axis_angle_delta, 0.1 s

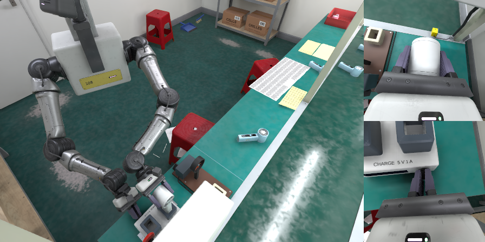R 733 -59 34, 76 17 -63, 37 -90 21, 8. L 770 62 172, 81 34 -47, 38 -92 0, 56. Base. Camera 1056 5 932, -59 28 -75, 44 90 -1

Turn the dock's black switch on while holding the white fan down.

right position: 0.2 -0.3 0.0; rotation: 0.92 0.40 0.00 9.2; gripper: 0.0
left position: 0.0 0.0 -0.4; rotation: -0.11 -0.99 0.05 0.1; gripper: 4.7
base: 0.0 0.0 0.0
